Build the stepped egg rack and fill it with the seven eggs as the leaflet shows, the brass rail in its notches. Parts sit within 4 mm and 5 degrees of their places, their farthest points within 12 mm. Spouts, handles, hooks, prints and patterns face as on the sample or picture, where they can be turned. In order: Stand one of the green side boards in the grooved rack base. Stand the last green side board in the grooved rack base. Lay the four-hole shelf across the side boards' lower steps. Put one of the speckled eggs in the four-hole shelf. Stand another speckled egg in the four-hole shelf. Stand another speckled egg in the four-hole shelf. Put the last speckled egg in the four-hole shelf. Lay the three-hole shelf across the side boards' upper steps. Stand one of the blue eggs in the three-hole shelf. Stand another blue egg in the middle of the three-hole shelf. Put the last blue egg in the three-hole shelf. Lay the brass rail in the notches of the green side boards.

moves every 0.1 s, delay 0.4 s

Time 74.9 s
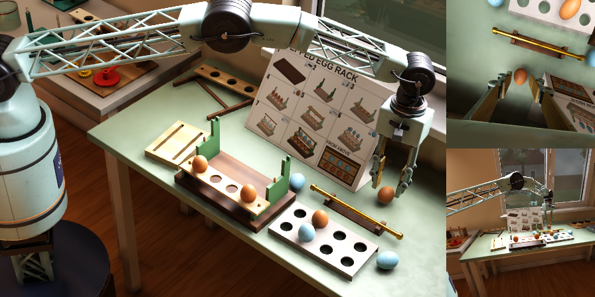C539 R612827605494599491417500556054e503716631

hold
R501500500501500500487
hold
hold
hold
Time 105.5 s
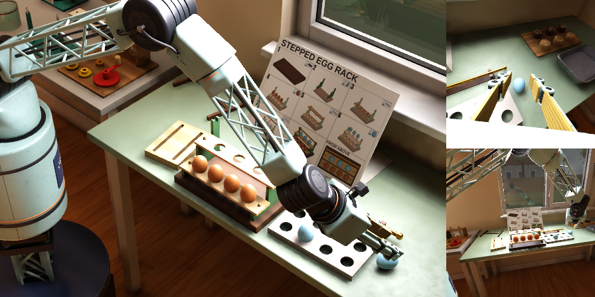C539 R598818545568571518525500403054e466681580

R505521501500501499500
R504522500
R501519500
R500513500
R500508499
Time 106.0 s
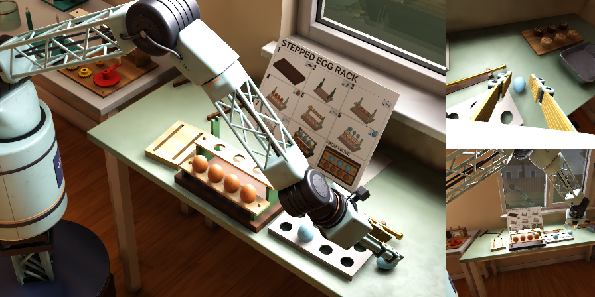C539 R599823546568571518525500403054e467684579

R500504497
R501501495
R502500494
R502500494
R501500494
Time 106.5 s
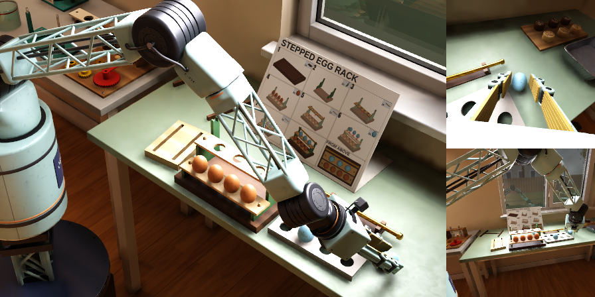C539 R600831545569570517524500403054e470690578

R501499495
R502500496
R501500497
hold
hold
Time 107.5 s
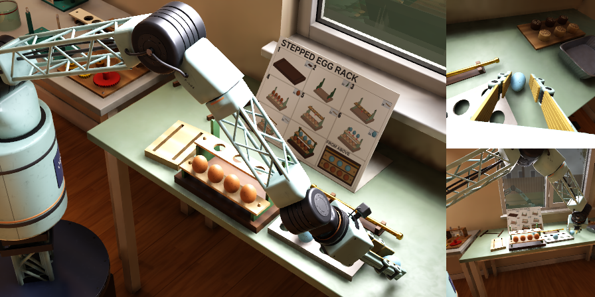C539 R601831541569570517524500403054e470692575

R496506502500504501500
R498506501
R499505500
hold
hold
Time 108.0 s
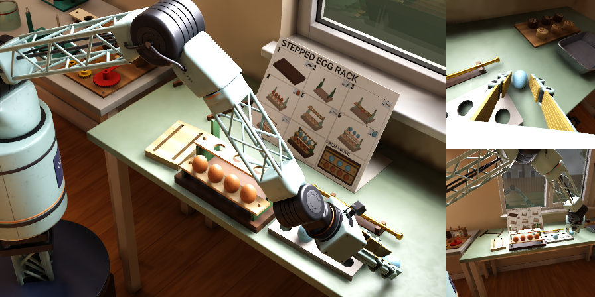C539 R598832542570570512517500402054e470689577

hold
R500500500500500500486
hold
hold
hold
hold
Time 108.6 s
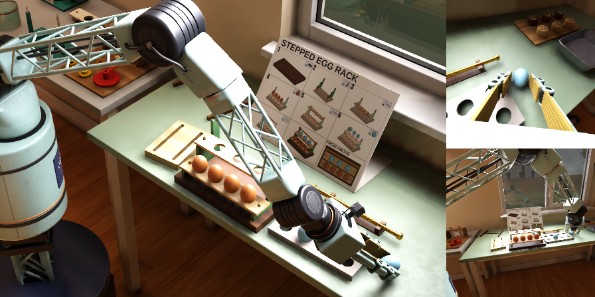C539 R598834543570571512517500401054e470689578

hold
R500500500500500500497
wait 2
R500494500
R500486500
R500472499498500500500
R500462500495498501500
R498453502490496503500
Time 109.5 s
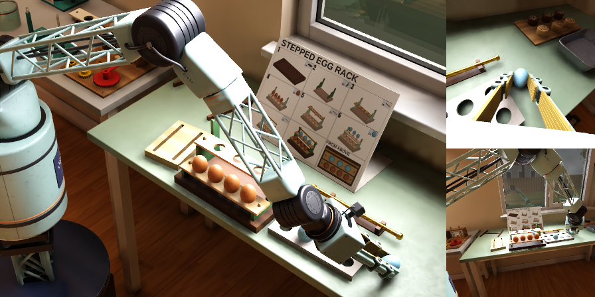C539 R598833543570571512517500401042e470689578

R497451502486494505500
R492451506483493506500
R487456511482493506500
R480462518482492506500
R474469523483492507500
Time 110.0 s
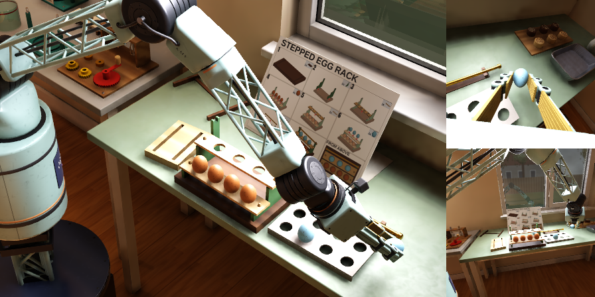C539 R597815543568573507521490403042e465678583

R472480525485493507500
R471488526486493507500
R474495523488494507500
R478497520490495506500
R481500516492496506500
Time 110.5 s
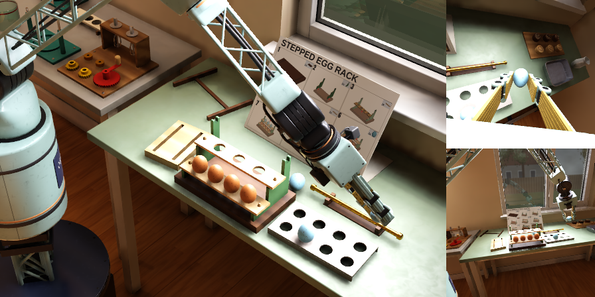C539 R588794551560580492537464414042e456656600

R482500515493496506500
R483500514493496506500
R483500514493496505500
R484500514493496505500
R484500514494496505500
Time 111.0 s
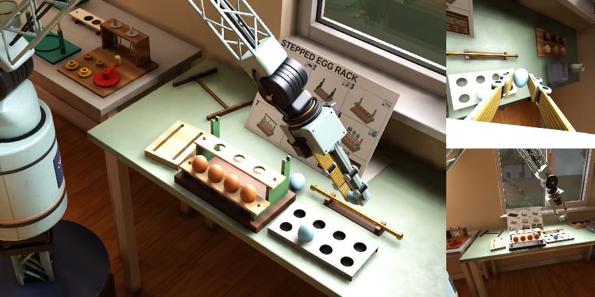C539 R576791562553583482548453426042e450645613

R485499514494496505500
R483499515493496506500
R481499516492496506500
R480498517492496506500
R477499519491495507500
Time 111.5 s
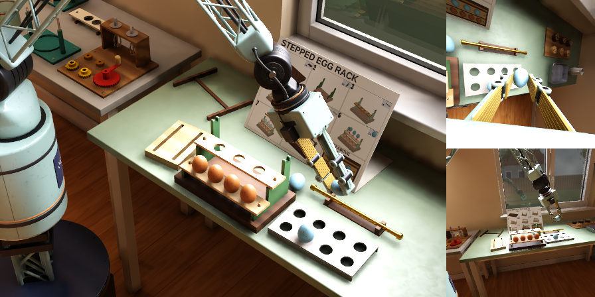C539 R567791570548584475558448437042e446639620

R472499525488494509500
R467498530486493510500
R464497532486492511500
R463499531486492513500
R463499531487492513500
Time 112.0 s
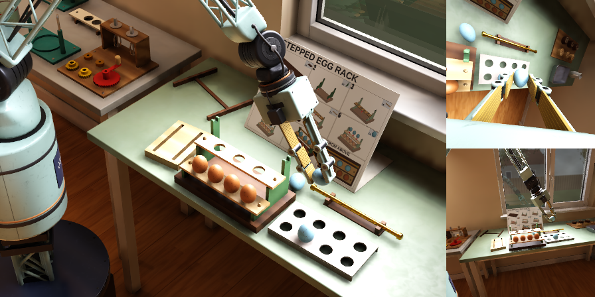C539 R556790580542584466569446451042e442634629

R463500531487493514500
R462499531487493514500
R463499532488493515500
R463498530488493515500
R464499531488494516500
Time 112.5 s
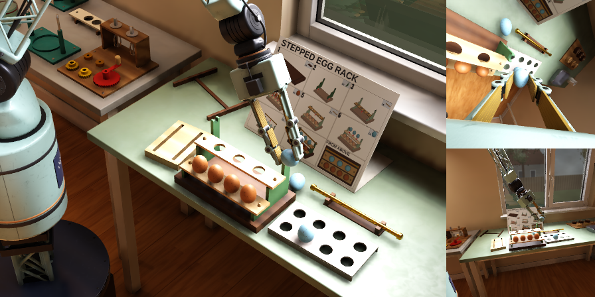C539 R537789597532581451584452477042e437628646

R463500531488494516500
R463501531489494516500
R463504530489495516500
R464509530490495516500
R466520529492497514500
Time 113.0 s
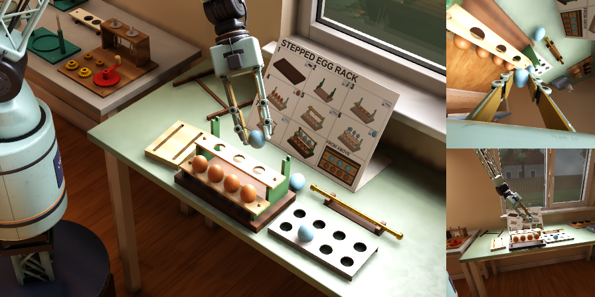C539 R518787614521574436596471499042e435626662

R472528523494498511500
R483532514497500507500
R491529506499501504500
R497520502
R499512501
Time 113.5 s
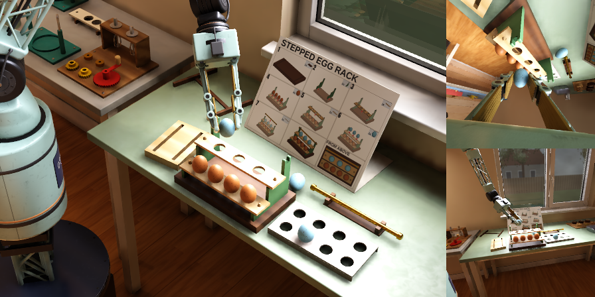C539 R501792631512566426599496513042e438630678

R499505500
R500503500
hold
hold
R499504500
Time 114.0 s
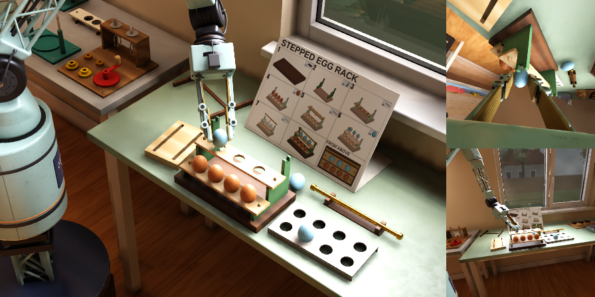C539 R497803633509564424599501513042e448639686

R499507500
R499507500
R499504500
R500502500
hold
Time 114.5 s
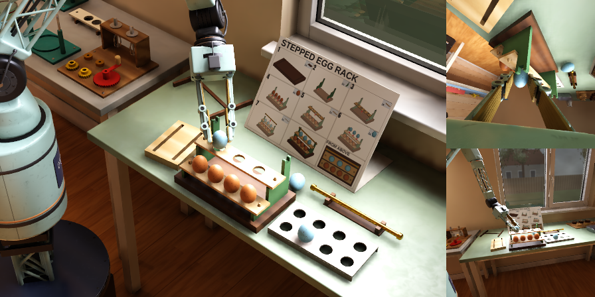C539 R497805633509565424599501512042e449639685

hold
hold
R500501500500500500511
hold
hold
hold
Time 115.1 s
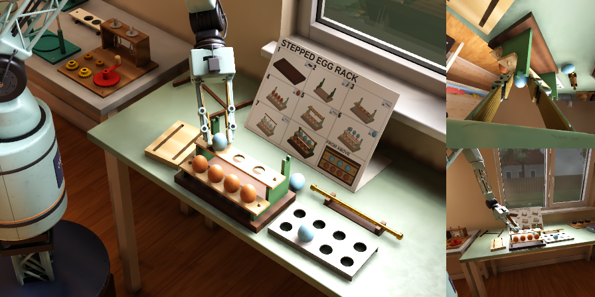C539 R497806633509565424599501513042e451641686

hold
hold
R500494500
R500487500501500500500
R500475500502500500500
R502466499503501499500
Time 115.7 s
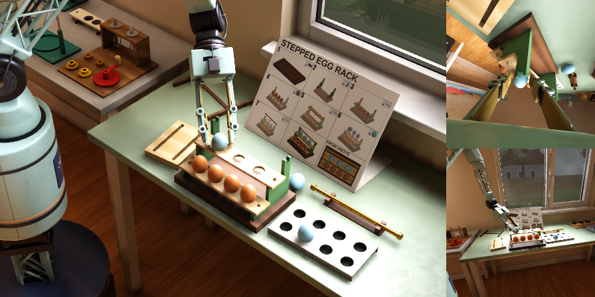C539 R497806633509565424599501513054e451641686

R509463497509502497500
R517469495515504495500
R527483492517504494500
R535498492517504494497
R536511491518505494500
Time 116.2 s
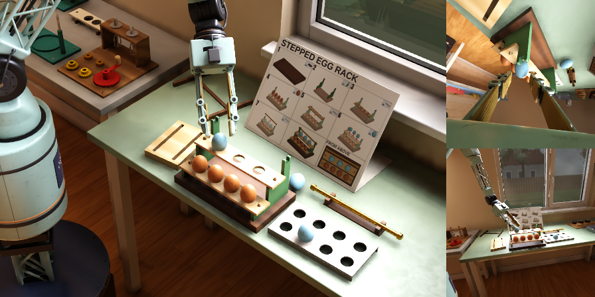C539 R498796633509566426599500512054e442633682

R534517491518505494500
R533520491518504494500
R532522492518504494500
R532522491518505494500
R532522492518505494500
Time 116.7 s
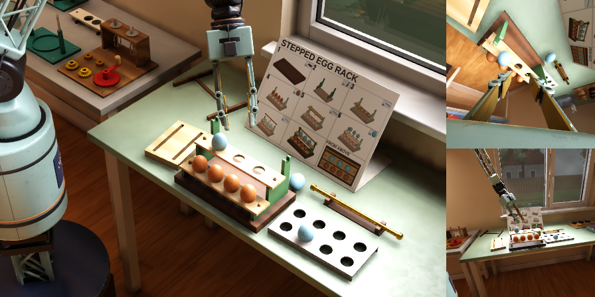C539 R512790629511585448599488501052e431625666

R529520492517505495500
R526519493516504496500
R525519494516504496500
R524520493515504497500
R523520494514504497500
